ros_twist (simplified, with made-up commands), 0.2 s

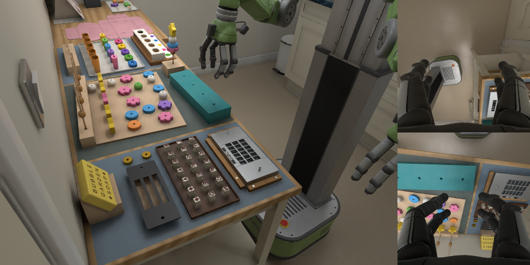R 450 -99 180, 17 0 -98, -3 100 0, 56, tips 18 -36 147, 18 36 147, -18 36 147, -18 -36 147. L 347 425 148, 0 0 -100, 98 -18 0, 126, tips 18 74 147, 18 -74 147, -18 -74 147, -18 74 147. Base. Camera 907 556 576, -41 -66 -64, -86 51 2

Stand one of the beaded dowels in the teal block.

right_twist: {linear: {x: 0.001, y: 0.001, z: -0.002}, angular: {x: 0.00, y: 0.00, z: 0.00}}
right_gripper: {position: 0.057}
right_thumb: {thumb_x: 0.000, thumb_y: 0.000, thumb_z: 0.000}
right_index: {index_x: 0.000, index_y: 0.000, index_z: 0.000}
right_middle: {middle_x: 0.000, middle_y: 0.000, middle_z: 0.000}
right_ring: {ring_x: 0.000, ring_y: 0.000, ring_z: 0.000}
left_twist: {linear: {x: 0.003, y: 0.000, z: -0.001}, angular: {x: 0.00, y: 0.00, z: 0.00}}
left_gripper: {position: 0.126}
left_thumb: {thumb_x: 0.000, thumb_y: 0.000, thumb_z: 0.000}
left_index: {index_x: 0.000, index_y: 0.000, index_z: 0.000}
left_middle: {middle_x: 0.000, middle_y: 0.000, middle_z: 0.000}
left_ring: {ring_x: 0.000, ring_y: 0.000, ring_z: 0.000}
cmd_vel: {linear: {x: 0.249, y: -0.136}, angular: {z: -0.24}}
